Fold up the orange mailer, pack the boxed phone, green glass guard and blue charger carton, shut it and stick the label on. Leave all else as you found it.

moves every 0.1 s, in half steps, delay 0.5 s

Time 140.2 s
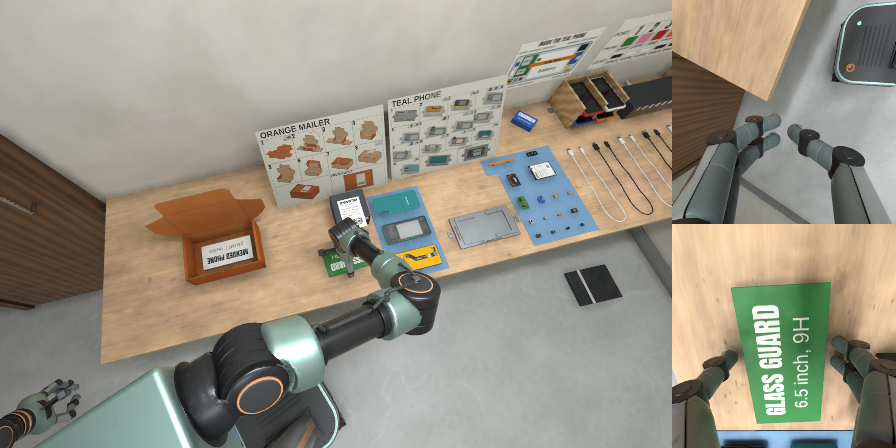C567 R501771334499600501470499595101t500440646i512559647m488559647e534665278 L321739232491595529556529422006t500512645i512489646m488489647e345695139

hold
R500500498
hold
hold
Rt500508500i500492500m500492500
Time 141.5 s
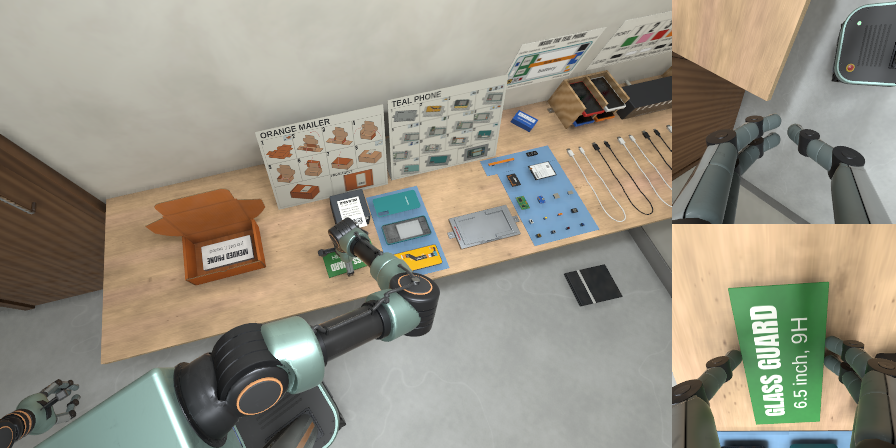C567 R501771334500600501470499595086t500446645i512550646m488550646e534666278 L321739232491595529556529422006t500512645i512489646m488489647e345695139

hold
Rt500518499
hold
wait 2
R500488498
R500472498500500498500
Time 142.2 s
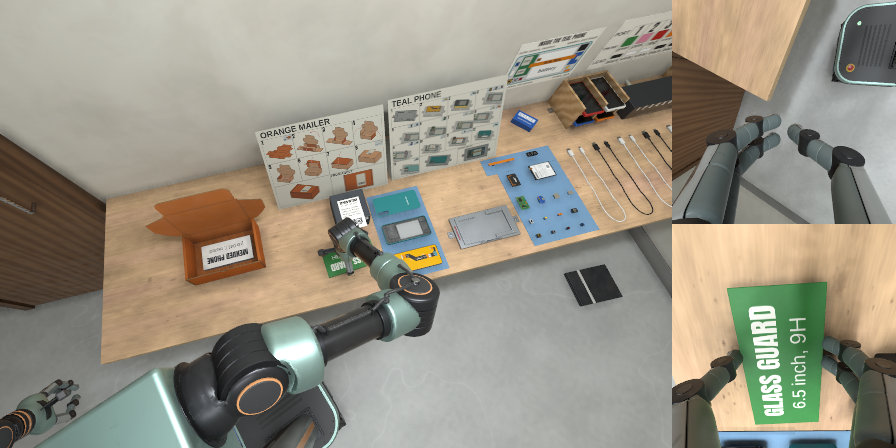C567 R501771334500600501470499595083t500447645i512548647m488548647e534666278 L321739232491595529556529422006t500512645i512489646m488489647e345695139

R498454498503500486500
R496440497507500473500
R495432497509500467500
R488430498509500467500
R465436503507502477500
R440446506502502488500
R420458511500502502500
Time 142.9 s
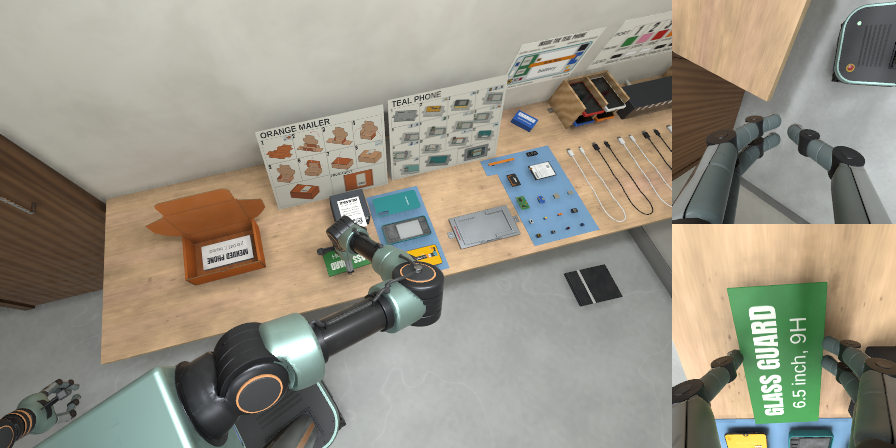C567 R501764334507600503470499595083t500447645i512548647m488548647e535653286 L321738232491595529555529422006t500512645i512489646m488489647e345695139

R410474513498502512500
R404480514495502515500
R404482514495502517500
R399480515497502518500
R404480514497502516500
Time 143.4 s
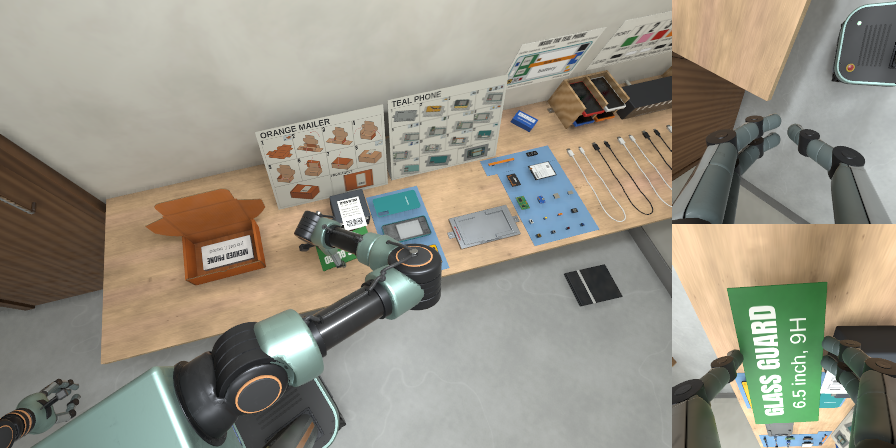C567 R492747335527596508471500596083t500447645i512548647m488548647e532662284 L321739232491595529556529422006t500512645i512489646m488489647e345695139

R406482512497502516500
R404482512497502516500
R405484506499500516500
R404488499501500516500
R404494491503500515500
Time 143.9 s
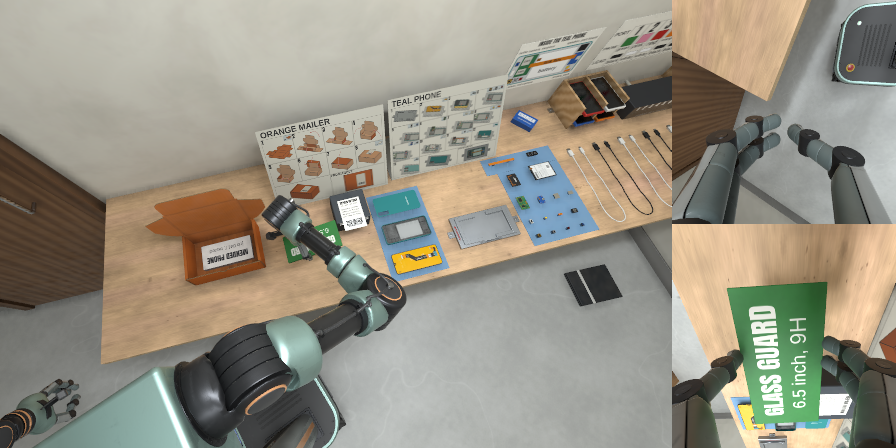C567 R465742340512599504473500596083t500447645i512548647m488548647e512689282 L321739232491595529556529422006t500512645i512489646m488489647e345695139

R403498485504500513500
R402500481502500511500
R404500481500500510500
R405500483496500509500
R403502483492500509500
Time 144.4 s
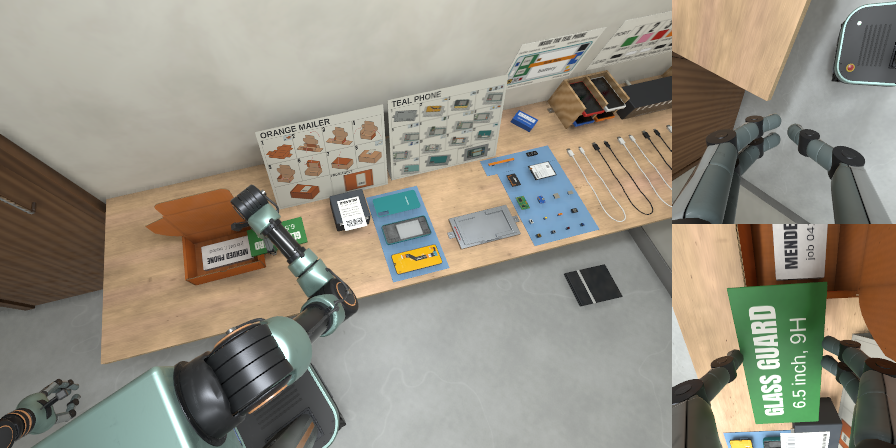C567 R438738342497600502474497597083t500447645i512548647m488548647e487702282 L321739232491595529556529422006t500512645i512489646m488489647e345695139

R409512484493500507500
R423526489495500505500
R454546497498500500500
R485562505503500495500
R500570508504500491500
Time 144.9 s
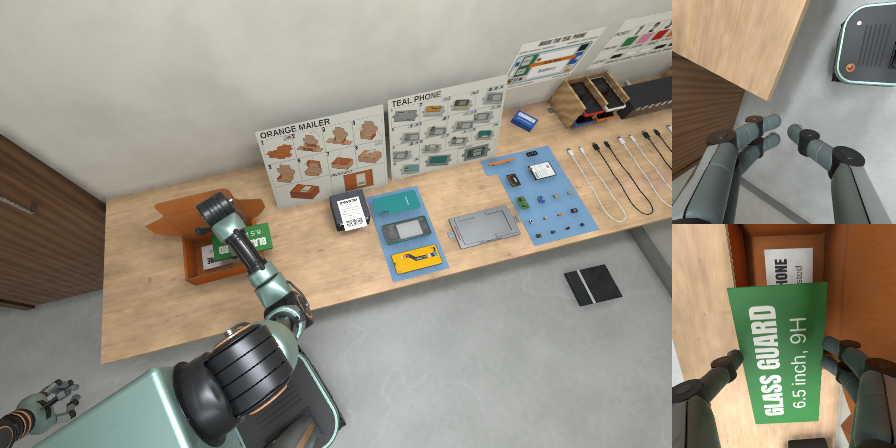C567 R411739338488599501475496597083t500447645i512548647m488548647e459707276 L321739232491595529556529422006t500512645i512489646m488489647e345695139

R505568507504500489500
R501558504505500487500
R500548500505500485500
R500532498
R502520498503500496500
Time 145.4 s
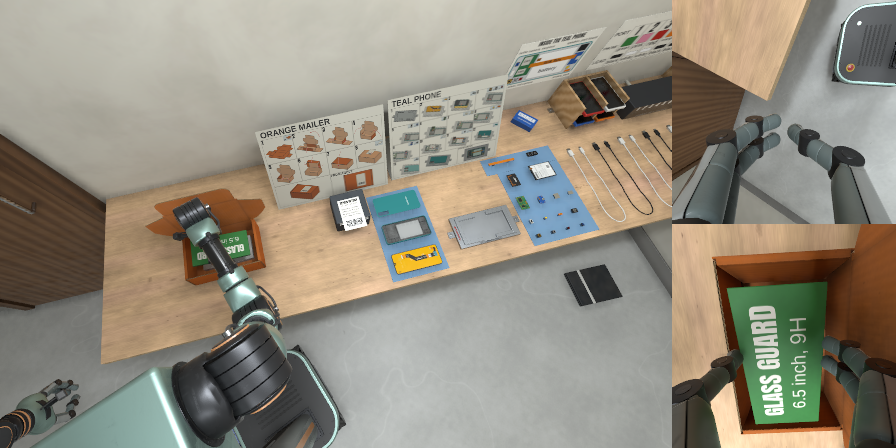C567 R397751337489599498475499597083t500447645i512548647m488548647e448706274 L321739232491595529556529422006t500512645i512489646m488489647e345695139

R502508498
hold
R502500498
hold
Rt500513500i500489500m500489500
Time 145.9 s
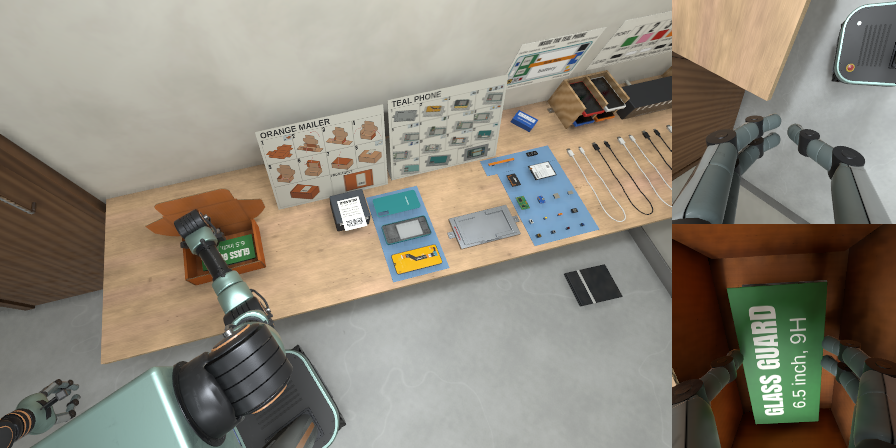C567 R397765338499600501474499597083t500447645i512548647m488548647e444705273 L321739232491595529556529422006t500512645i512489646m488489647e345695139

Rt500504500i500496500m500496500 L504498501
Rt500499500i500501500m500501500 L505496503500502502500
Rt500498500i500502500m500502500 L505496503
R502498498t500497500i500503500m500503500 L504498501500500500500
R502486498t500497500i500504500m500504500
R502470498500500502500t500493500i500510500m500510500
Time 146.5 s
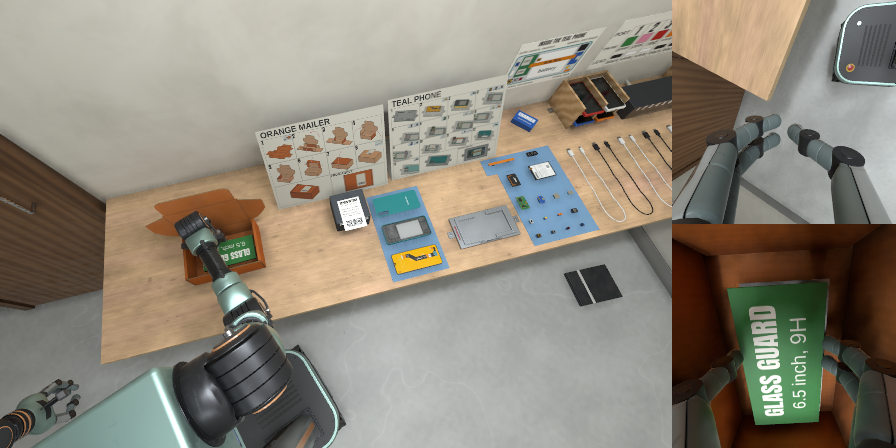C567 R397766338500600501474499597083t500447645i512548647m488548647e444705273 L321739232491595529556529422006t500512645i512489646m488489647e345695139

R502454498498500510500t500495500m500508500
R502442498495500517500t500497500i500506500
R503434495495500517500
R504428493495500513500
R500424488496500511500
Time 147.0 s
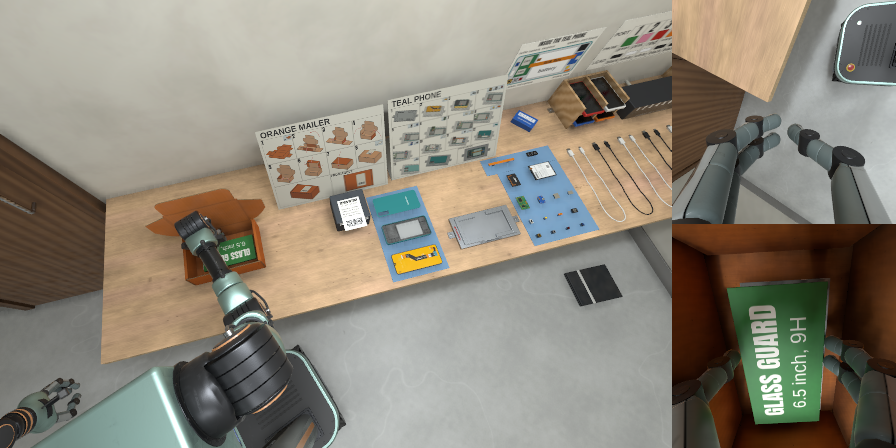C567 R397764338500600501474499597093t500443645i512552647m488553647e444705273 L322738233491595529555529422006t500512645i512489646m488489647e347697140

R506428491498502510500t500501500
R545458501499514506500
R586486511497528504500
R607500515498534502500
R611500518500536500500
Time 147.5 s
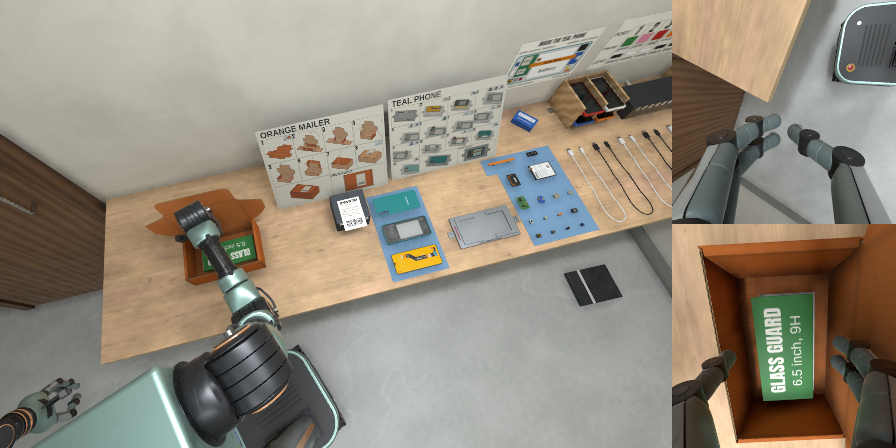C567 R397747337486599498475499597104t500438645i512560647m488559647e449706274 L322738233491595529555529422006t500512645i512489646m488489647e347697140

R607500517500534500500
R605500517500534500500
R605500515500534500500
R605498515498534500500
R605498517496536499500
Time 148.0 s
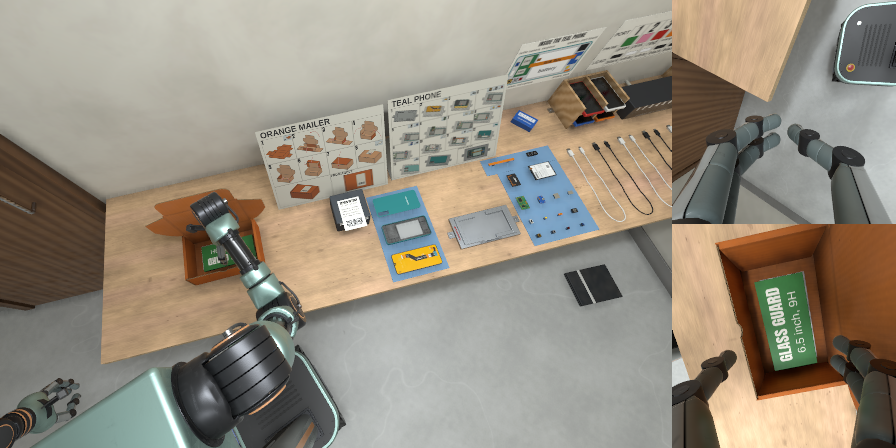C567 R412739338482598500492499600103t500439645i512560647m488559647e467707277 L321739233491595529555529422006t500512645i512489646m488489647e347697140

R603498516495534497500
R605498517493534496500
R605498517491534494500
R603498516489534492500
R601498516490534490500
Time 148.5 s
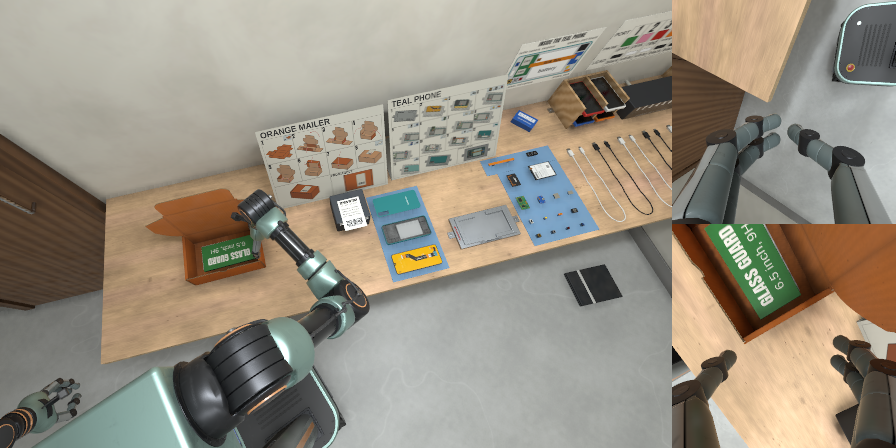C567 R444739343484599505528499596103t500439645i512560647m488559647e511690283 L322738233491595529555529422006t500512645i512489646m488489647e347697140

R602498518491534486500
R598496517489532486500
R601496516489534484500
R599498515489532484500
R599498515489532482500
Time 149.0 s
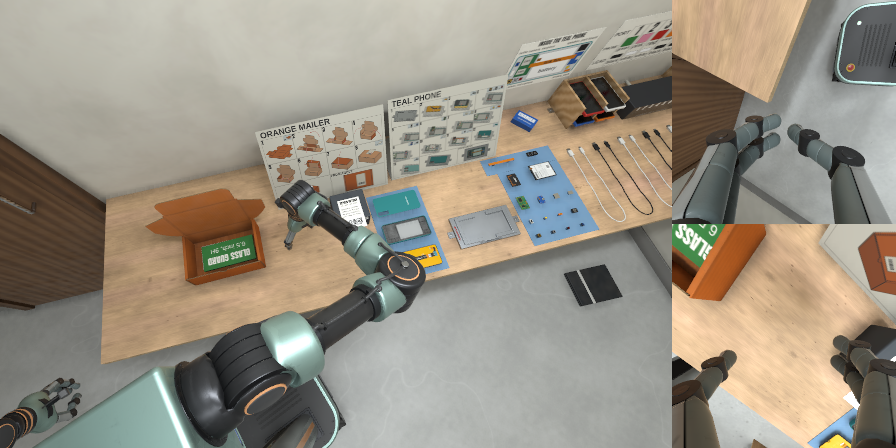C567 R473740348491600501558504581103t500439645i512560647m488559647e531657291 L322738233490595529555529422006t500512645i512489646m488489647e347697140

R589498512494530480500
R554498505496518487500
R516496499499506494500
hold
R499496496
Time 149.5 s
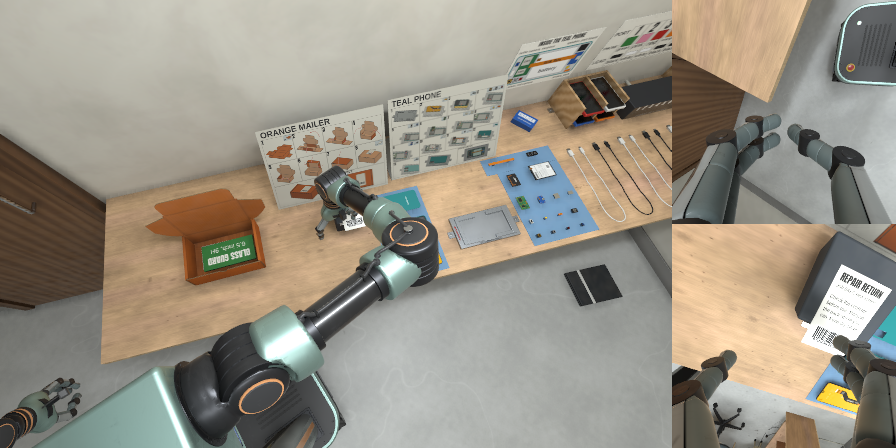C567 R501740353504600492581502558103t500439645i512560647m488559647e531644296 L322738233491595529555529422006t500512645i512489646m488489647e347697140

hold
hold
hold
hold
hold
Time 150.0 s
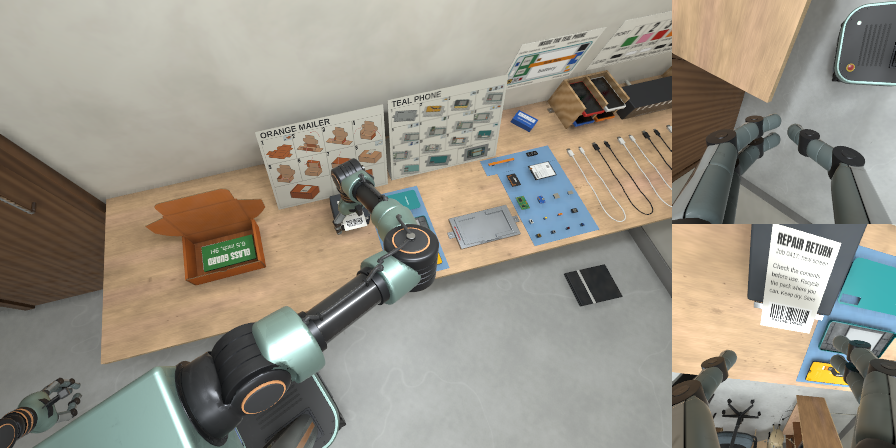C567 R510740354511599488587496548103t500439645i512560647m488559647e531646295 L322738233490595529555529422006t500512645i512489646m488489647e347697140

R498496498
hold
hold
hold
B500499500
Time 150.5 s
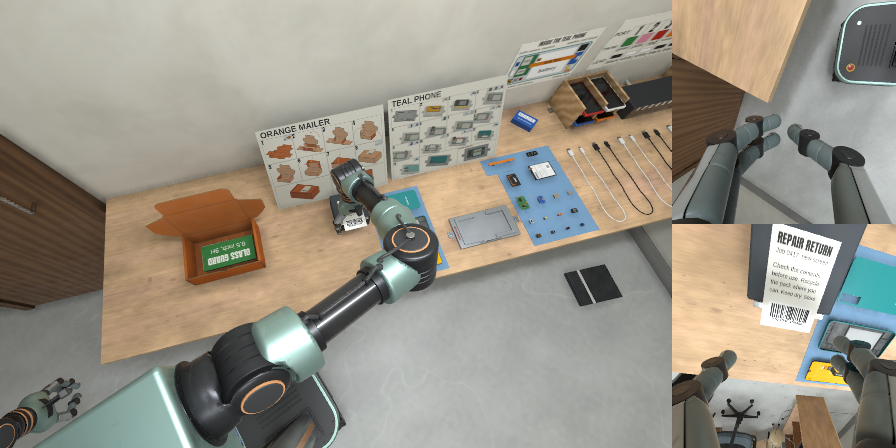C567 R510739354511599488587496549103t500439645i512560647m488559647e531646295 L322738233490595529555529422006t500512645i512489646m488489647e347697140

B498496501
B496492502
B494488503
B492484504
B489480505
B488476506
B486472507
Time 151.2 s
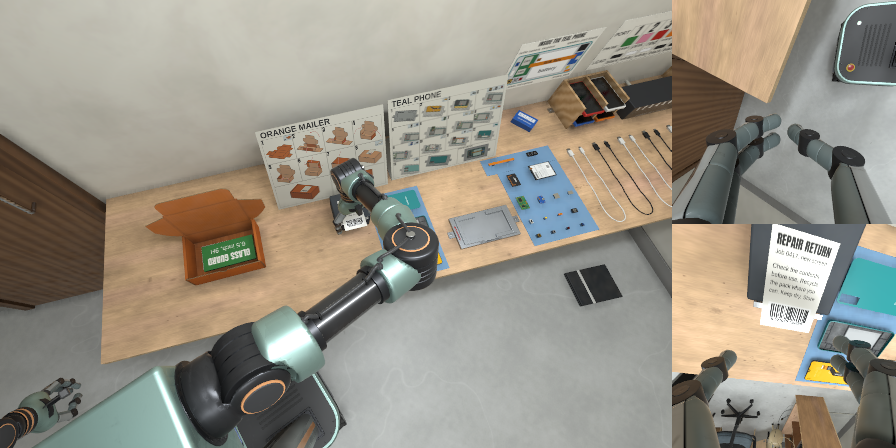C567 R511739354511599488587496549103t500439645i512560647m488559647e533646296 L323739233491595529555529422006t500512645i512489646m488489647e349697140

B484468508
B482464509
B481461510
B479457511
B477455511
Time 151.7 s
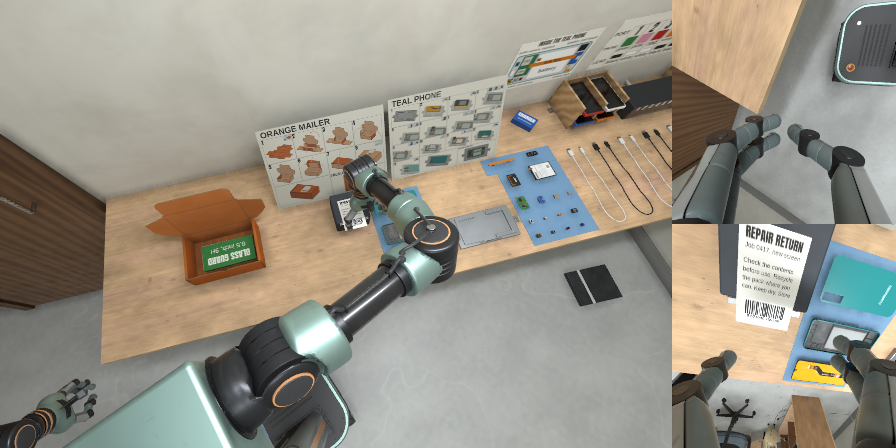C567 R521739358511599489586496551103t500439645i512560647m488559647e544646300 L336738232490595529557529423006t500512645i512489646m488489647e364697140

B475451512
B475449513
B473446513
B472444514
B471441515
